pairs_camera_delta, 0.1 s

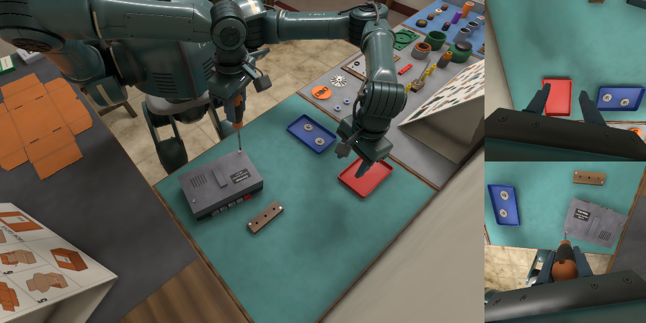R -14 -117 633, 5 54 84, -54 72 -44, 31. L 268 4 663, 6 56 83, -46 -72 52, 55. Base. Camera 676, -5 -56 -83

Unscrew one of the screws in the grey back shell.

R: rotation rx=+1.7 ry=+16.1 rz=+24.6 grip=-31 | L: position x=+0 y=+0 z=+0 | base forward=+0 left=+0 turn_left=+0.0
